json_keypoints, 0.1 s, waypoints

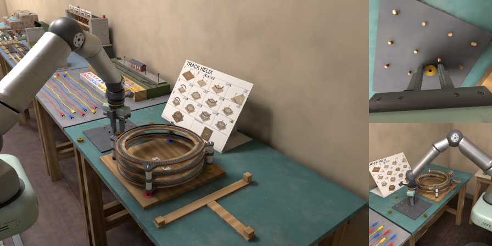R 546 272 26, 0 0 -100, 42 -91 0, 32. Base. Camera 37 -886 691, 53 72 -45, 81 -59 3
{"arm": {"points": [546.2, 272.2, 145.8, 534.8, 295.6, 25.8, 556.8, 248.7, 25.8]}, "base": [0.0, 0.0, 0.000]}

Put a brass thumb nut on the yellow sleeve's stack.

{"arm": {"points": [545.8, 272.1, 146.5, 541.6, 281.5, 26.6, 550.0, 263.4, 26.5]}, "base": [0.0, -0.4, 0.000]}
